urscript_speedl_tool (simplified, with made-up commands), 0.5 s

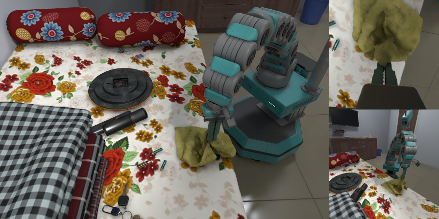R 146 637 519, 0 100 0, 99 0 13, 3. Camera 771, -1 70 71, 100 1 0

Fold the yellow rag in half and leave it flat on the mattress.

speedl(in_tool([0.099, -0.005, 0.074, -0.01, 0.01, 0.00]), a=5)
rq_move(251)
